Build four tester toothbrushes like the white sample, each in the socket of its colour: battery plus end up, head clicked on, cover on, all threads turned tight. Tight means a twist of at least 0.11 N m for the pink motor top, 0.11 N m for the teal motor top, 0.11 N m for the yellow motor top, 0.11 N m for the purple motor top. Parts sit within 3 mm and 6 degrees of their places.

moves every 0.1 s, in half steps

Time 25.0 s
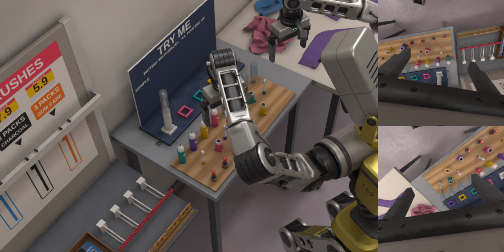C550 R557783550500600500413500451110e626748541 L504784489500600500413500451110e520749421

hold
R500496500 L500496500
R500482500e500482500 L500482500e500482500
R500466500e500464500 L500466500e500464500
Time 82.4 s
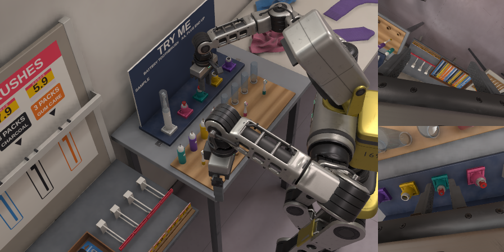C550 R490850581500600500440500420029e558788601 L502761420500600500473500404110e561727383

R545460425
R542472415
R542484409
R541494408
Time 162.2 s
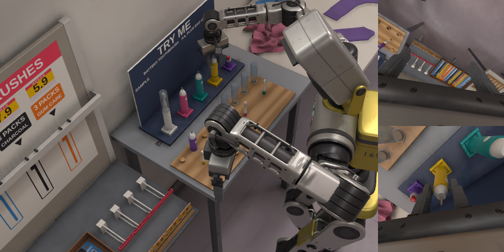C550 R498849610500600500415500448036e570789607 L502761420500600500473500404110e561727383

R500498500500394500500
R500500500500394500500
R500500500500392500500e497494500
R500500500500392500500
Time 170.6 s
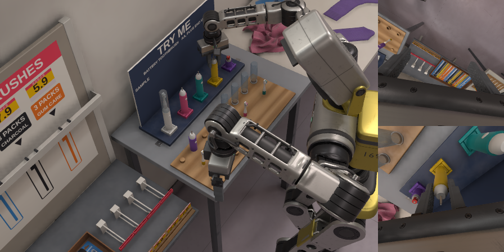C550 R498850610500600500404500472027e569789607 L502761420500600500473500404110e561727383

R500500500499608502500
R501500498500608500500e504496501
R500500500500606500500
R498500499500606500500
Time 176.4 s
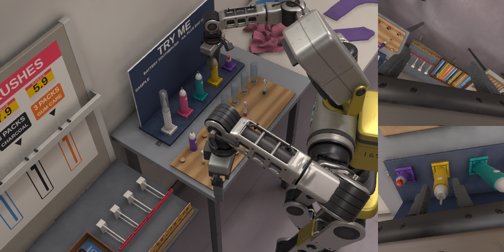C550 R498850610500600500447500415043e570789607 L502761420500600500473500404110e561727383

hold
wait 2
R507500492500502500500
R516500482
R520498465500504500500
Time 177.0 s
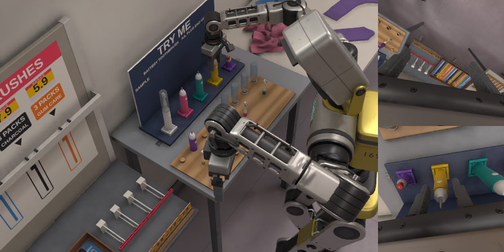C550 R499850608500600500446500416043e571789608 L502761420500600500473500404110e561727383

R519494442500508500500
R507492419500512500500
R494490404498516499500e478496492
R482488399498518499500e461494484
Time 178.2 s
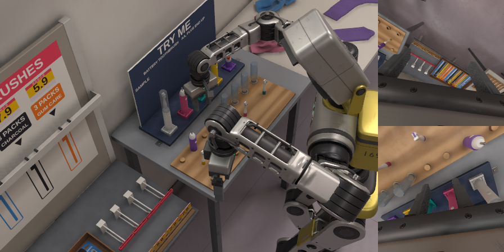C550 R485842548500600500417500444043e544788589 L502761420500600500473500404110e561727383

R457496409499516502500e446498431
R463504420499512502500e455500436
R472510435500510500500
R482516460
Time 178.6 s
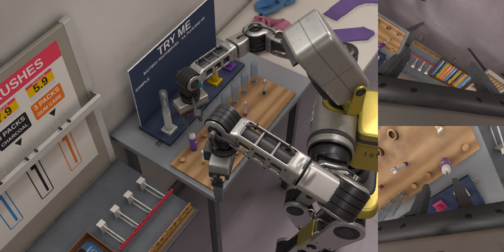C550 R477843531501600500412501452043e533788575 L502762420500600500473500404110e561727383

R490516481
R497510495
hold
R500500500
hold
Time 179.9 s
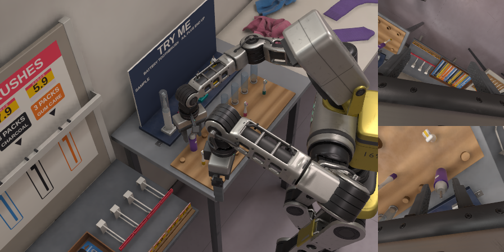C550 R475859528501600500412500453043e532796571 L502761420500600500473500404110e561727383

R500522500500500503500
R500510500
hold
hold
R500500500500500500481
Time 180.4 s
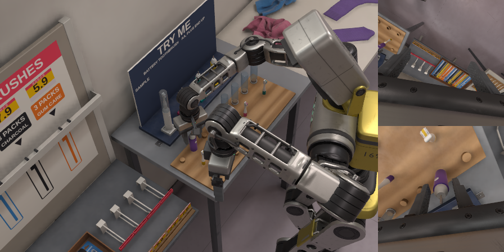C550 R475861528499600500412499453043e533797571 L502761420500600500473500404110e561727383

hold
hold
hold
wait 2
R500490500
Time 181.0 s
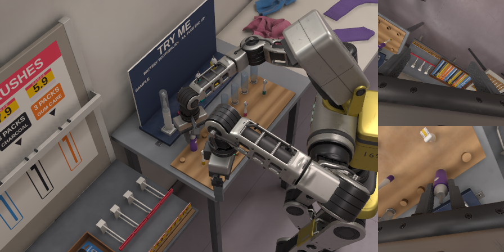C550 R475861528499600500412499453027e533797571 L502761420500600500473500404110e561727383

R500476500
R502458504500498500500
R505448515501492498500e504468517
R517454544500474500500e517466541
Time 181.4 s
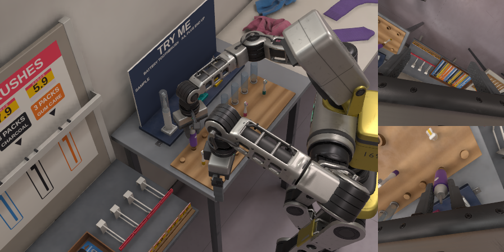C550 R476853529499600500413500450027e533793574 L502761420500600500473500404110e561727383

R530468572498456499500
R539478590498440499500
R542480592500426500500
R544480592501418498500
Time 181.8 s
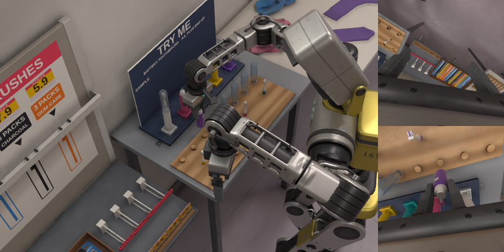C550 R484847547499600499443499418027e543789589 L502761420500600500473500404110e561727383

R546482593501412498500
R544486592500406500500e568486556
R546486590500402500500e566482549
R546486588501400498500
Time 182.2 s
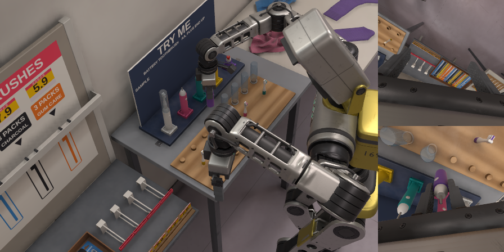C550 R494843568500600499510499400027e558786602 L502761420500600500473500404110e561727383

R543488588503400500500
R543488588500400500500
R544490589500400500500
R541490589500400500500
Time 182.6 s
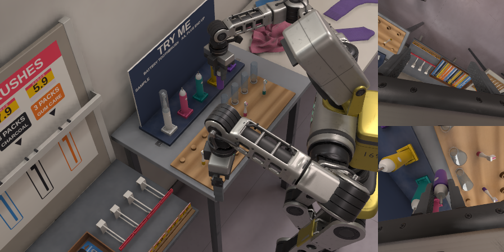C550 R504841588500600499576500435027e573785609 L502761420500600500473500404110e561727383

R542492592500402500500e558488519
R539494595502404501500
R535492597502408501500
R529496600501416498500
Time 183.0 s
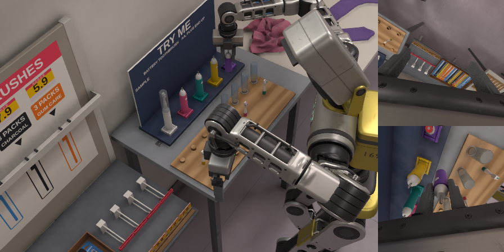C550 R513839609500600499600500502027e585784612 L502761420500600500473500404110e561727383

R521500598501424498500
R506506585502440501500
R490510569502456501500
R484514542502472501500
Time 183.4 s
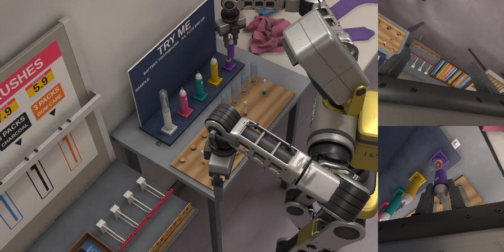C550 R514840628500600499589500546027e585785612 L502761420500600500473500404110e561727383

R487514518502486501500
R495508506
R497502500
hold
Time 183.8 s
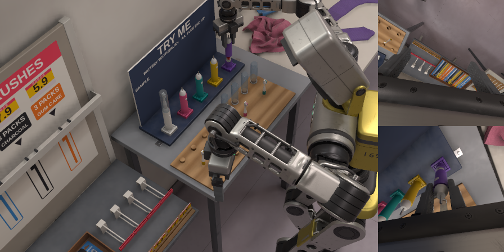C550 R513842630499600500586501551027e583785612 L502761420500600500473500404110e561727383

hold
R498516499
R498530499
R500528500
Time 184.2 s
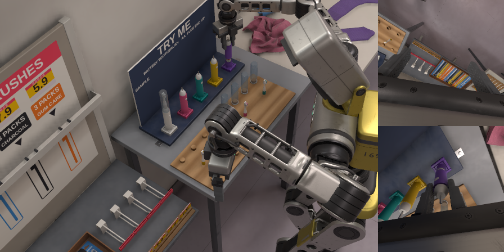C550 R513845630500600500586500551027e583786612 L502761420500600500473500404110e561727383

R500518500
R500512500
R500508500
R500504500
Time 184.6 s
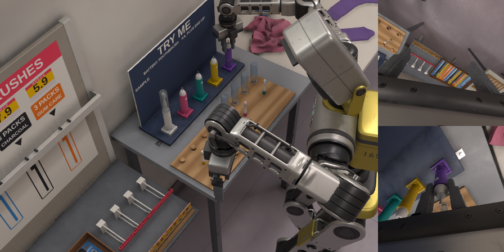C550 R513848630500600500586500551027e582787612 L502761420500600500473500404110e561727383

hold
hold
R500502500500544500500
R500502500500590500500e500496500
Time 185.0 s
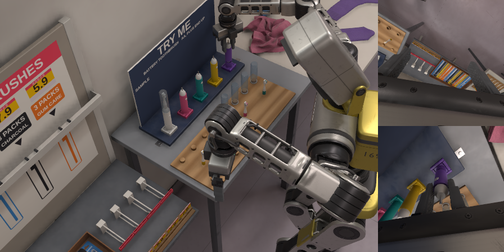C550 R513848630500600500592500539027e582787612 L502761420500600500473500404110e561727383

R500504500500606500500
R500504500500606500500
R500504500500606500500
R500504500500608500500e496496502
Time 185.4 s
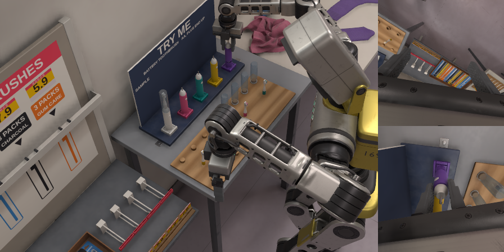C550 R513848630500600500592500460027e582787611 L502761419500600500473500404110e561726383

R500504500500608500500
R500504500500606500500
R500504500500606500500
R500504500500606500500
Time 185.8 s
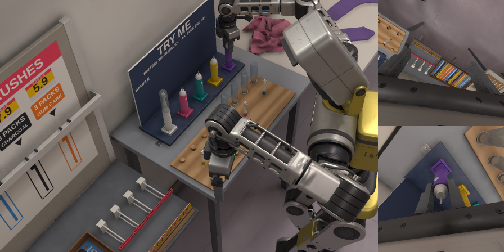C550 R512848630500600501534501406027e582787612 L502761420500600500473500404110e561727383

R500504500499608502500
R500504500499608502500e499494502
R500504500500606500500
R500504500500606500500
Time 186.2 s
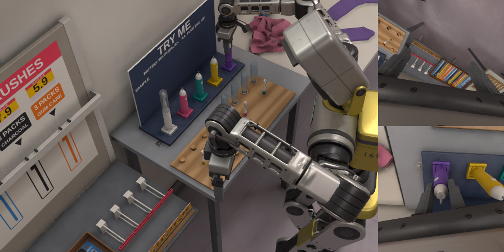C550 R513848630500600501455501411027e582786612 L502761419500600500473500404110e561727383

R501504498500606500500
R501504498499606502500
R500504500497608500500
R500504500497608500500
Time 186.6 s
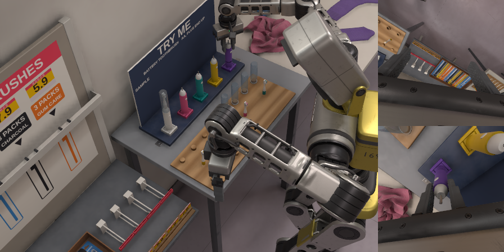C550 R513849630500600500404500472027e582787611 L502761420500600500473500404110e561727383

R500502497500606500500e503496500
R500502497500606500500
R500504500499608502500
R500504500499608502500
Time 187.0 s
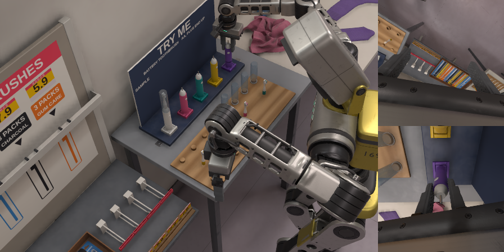C550 R513849630500600500414500551027e582787611 L502761419500600500473500404110e561727383

R500504500498606499500e494498500
R498504499498592499510
R498502499500516500509
R500502500500436500500
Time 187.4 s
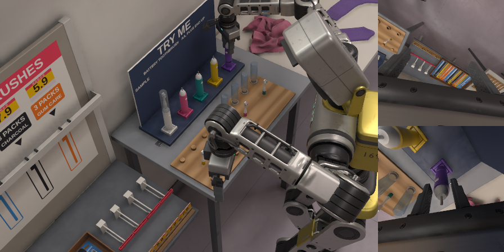C550 R512849630500600500451500587036e582787611 L502761420500600500473500404110e561727383

R502500501500400500500
R502500501500394500500
R500500500499394502500e499492502
R500500500499392502500
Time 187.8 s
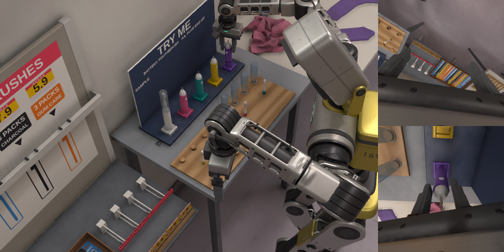C550 R513849630500600500404500527036e582787611 L502761420500600500473500404110e561727383

R500498500500392500500
R501500498501394498500
R500500500500394500500
R500500500500394500500
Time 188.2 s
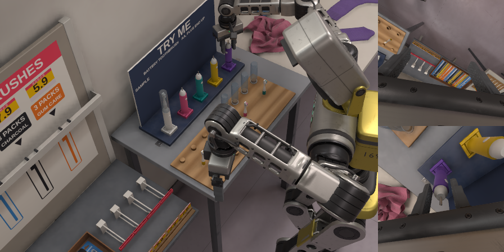C550 R513849630500600500415500448036e582787612 L502761420500600500473500404110e561727383

R500500500500394500500
R500500500500392500500e500496500
R500500500500392500500
R500500500500394500500
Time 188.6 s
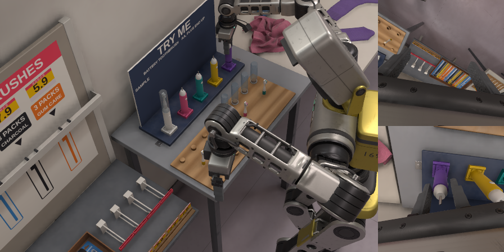C550 R513849630500600500480500402036e582787612 L502761420500600500473500404110e561727383

R500502500500394500500
R499500502500394500500
R500500500500394500500e503494500
R500500500500392500500
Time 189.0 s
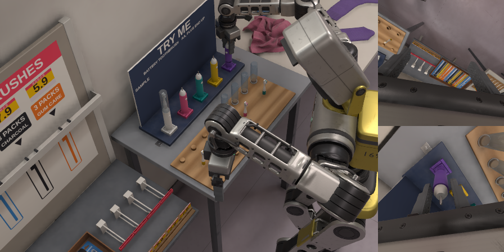C550 R513849630500600500557500418036e582787611 L502761420500600500473500404110e561727383

R500498500500392500500
R500500500500394500500
R500502500500394500500
R500500500500394500500e503496500
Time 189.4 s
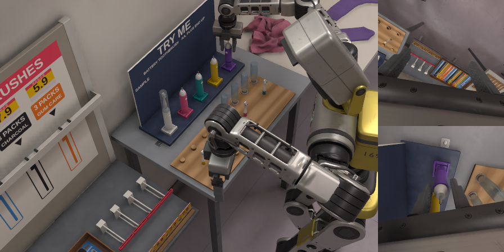C550 R513849630500600500599500486036e582788611 L502761420500600500473500404110e561727383

R500500500500394500500
R499500502500408500488
R500500500500484500500
R500500500500564500500
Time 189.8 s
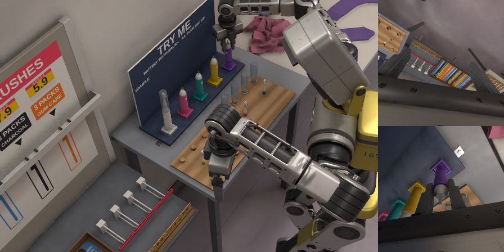C550 R512849630500600500593500537027e582787611 L502761420500600500473500404110e561727383

R500500500500600500500e503496500
R500500500500606500500
R500500500500606500496
R500500500500608500500
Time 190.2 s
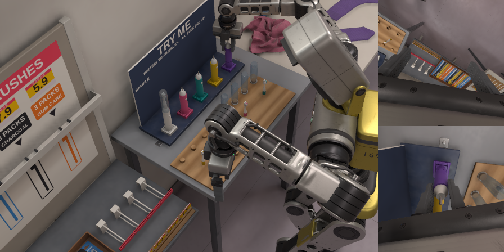C550 R512849630500600500592500461027e582787611 L502761420500600500473500404110e561727383

R501500498500608500500
R501500498500606500500e499492502
R500500500498606499500
R500500500498608499500
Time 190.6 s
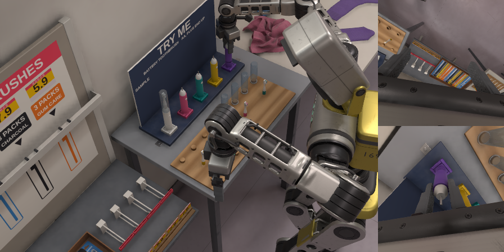C550 R512849630500600500534500406027e582787612 L502761420500600500473500404110e561727383

R501500498500608500500
R501500498500606500500
R501500498497606500500
R501500498497606500500
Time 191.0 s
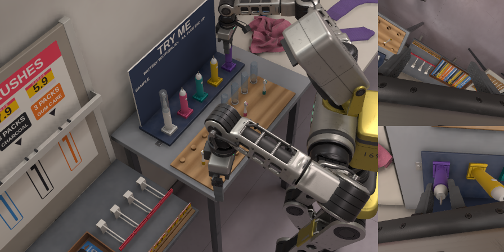C550 R513849630500600500455500411027e582787612 L502761420500600500473500404110e561727383

R500500497498606499500e498498499
R498500499498608499500
R498500499500608500500
R500500500500606500500e503498500
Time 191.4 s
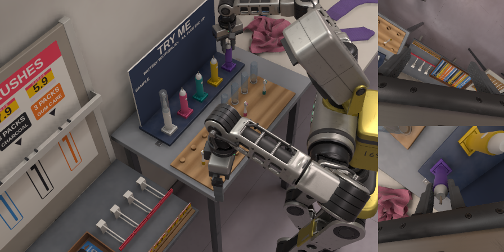C550 R513849630501600500404501472027e582788611 L502761420500600500473500404110e561727383

R500500500499606502500
R500500500499608502500
R498500499500608500500
R498500499500606500500e503496500
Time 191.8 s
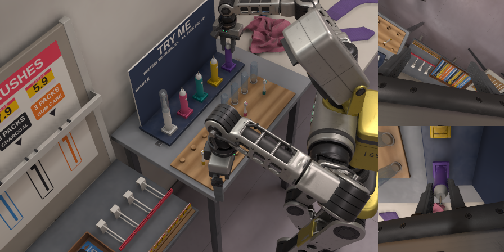C550 R513849630500600500414500551027e582788611 L502761420500600500473500404110e561727383

R500500500500606500500
R500500500499600502500
R500500500499562502500
hold
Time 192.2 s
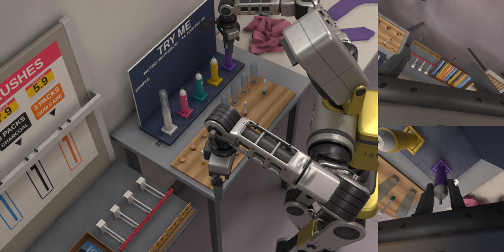C550 R513849630500600500464500593027e582788611 L502761420500600500473500404110e561727383

R498500499500504500500
hold
hold
R500500500500454500510
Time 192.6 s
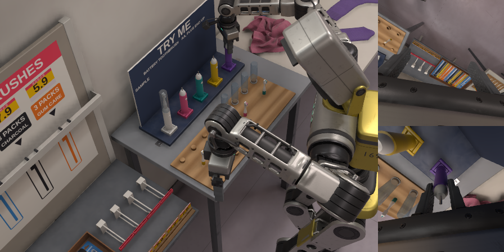C550 R513849630500600500466500594027e582788611 L502761420500600500473500404110e561727383

R500500500500408500509
R501500498500394500500e499492502
R501500498500394500500
R500500500500394500500
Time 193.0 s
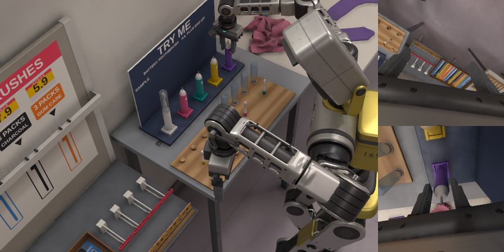C550 R512849630500600500411500545036e582787612 L502761420500600500473500404110e561727383

R502500501498394499500
R500500500498392499500
R500500500500392500500
R500500500500394500500
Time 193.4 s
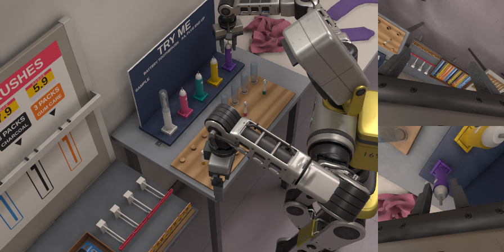C550 R513849630500600500406500466036e582788611 L502761420500600500473500404110e561727383

R500500500500394500500e503494500
R500500500500394500500
R499500502500394500500
R502502501500392500500
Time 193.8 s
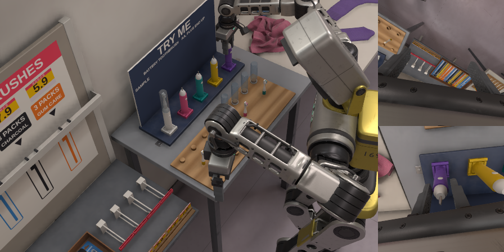C550 R513849630500600500460500408036e582787611 L502761420500600500473500404110e561727383

R500500500500392500500
R500498500500394500500
R500500500500394500500e503494500
R500502500500394500500
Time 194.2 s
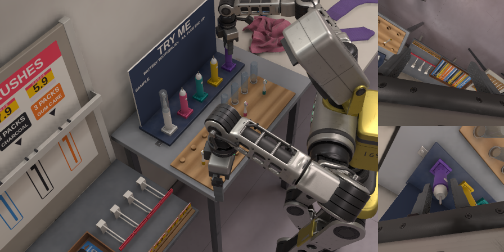C550 R513849630500600500540500408036e582787611 L502761420500600500473500404110e561727383

R500500500500394500500
R500500500500394500500
R500500500500392500500
R500500500500392500500
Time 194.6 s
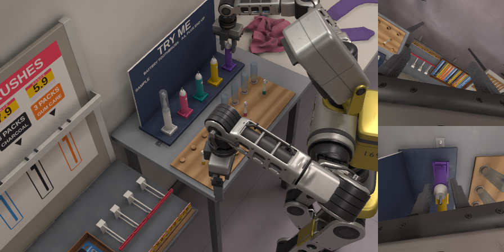C550 R513849630500600500594500466036e582788611 L502761420500600500473500404110e561727383

R500500500500394500500e499492502
R500500500500394500500
R500498500500408500488
R500500500500484500500
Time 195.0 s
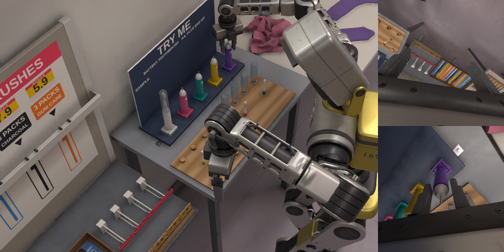C550 R513849630500600500591500541036e582787612 L502761420500600500473500404110e561727383

R500502500500564500500
R500500500500600500500
R500500500500606500500
R500500500500606500500e500496500
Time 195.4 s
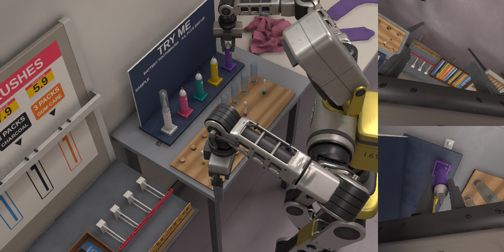C550 R513849630500600500598500480027e582788611 L502761420500600500473500404110e561727383

R500500500500608500500
R500500500500608500500
R500500500500606500500
R500500500500606500500
